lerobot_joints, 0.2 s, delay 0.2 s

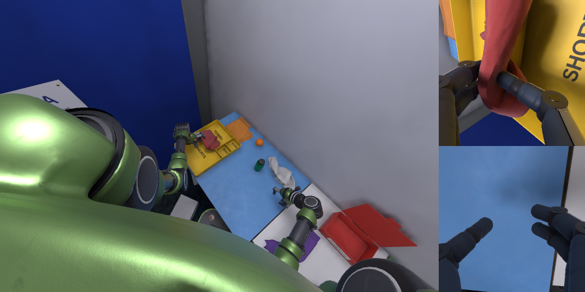R joints 19 -15 98 48 -78 91, 389 -223 92, 6 12 -99, -47 -87 -14, 44, tips 0 -31 145, 12 30 146, -12 30 146. L joints 29 11 70 2 -80 -58, 555 390 94, 59 -33 -74, -65 36 -68, 3, tips 0 -8 140, 12 -28 146, -12 -29 146. Torso joints 793. Base. Camera 93 28 1001, 45 21 -87, 42 -91 0
{"right_j1.pos": 19.2, "right_j2.pos": -14.9, "right_j3.pos": 97.9, "right_j4.pos": 48.3, "right_j5.pos": -78.5, "right_j6.pos": 91.1, "right_grip.pos": 35, "right_thumb_x.pos": 0.0, "right_thumb_y.pos": -31.0, "right_thumb_z.pos": 145.5, "right_index_x.pos": 11.5, "right_index_y.pos": 29.9, "right_index_z.pos": 146.4, "right_middle_x.pos": -11.5, "right_middle_y.pos": 30.3, "right_middle_z.pos": 146.4, "left_j1.pos": 29.2, "left_j2.pos": 11.2, "left_j3.pos": 70.5, "left_j4.pos": 2.1, "left_j5.pos": -80.1, "left_j6.pos": -58.4, "left_grip.pos": 2, "left_thumb_x.pos": 0.0, "left_thumb_y.pos": -8.3, "left_thumb_z.pos": 139.6, "left_index_x.pos": 11.5, "left_index_y.pos": -27.6, "left_index_z.pos": 146.0, "left_middle_x.pos": -11.5, "left_middle_y.pos": -29.0, "left_middle_z.pos": 145.9, "t1.pos": 792.8, "forward.pos": 0.0, "left.pos": 0.0, "turn_left.pos": 0.0}

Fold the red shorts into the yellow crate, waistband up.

{"right_j1.pos": 19.2, "right_j2.pos": -14.9, "right_j3.pos": 98.0, "right_j4.pos": 48.3, "right_j5.pos": -78.5, "right_j6.pos": 91.1, "right_grip.pos": 35, "right_thumb_x.pos": 0.0, "right_thumb_y.pos": -31.3, "right_thumb_z.pos": 145.4, "right_index_x.pos": 11.5, "right_index_y.pos": 31.0, "right_index_z.pos": 146.5, "right_middle_x.pos": -11.5, "right_middle_y.pos": 30.2, "right_middle_z.pos": 146.4, "left_j1.pos": 30.8, "left_j2.pos": 9.9, "left_j3.pos": 71.1, "left_j4.pos": 2.7, "left_j5.pos": -79.2, "left_j6.pos": -60.1, "left_grip.pos": 0, "left_thumb_x.pos": 0.0, "left_thumb_y.pos": -19.6, "left_thumb_z.pos": 132.4, "left_index_x.pos": 11.5, "left_index_y.pos": -11.1, "left_index_z.pos": 141.2, "left_middle_x.pos": -11.5, "left_middle_y.pos": -14.2, "left_middle_z.pos": 142.2, "t1.pos": 792.8, "forward.pos": -0.1, "left.pos": 0.0, "turn_left.pos": 0.0}
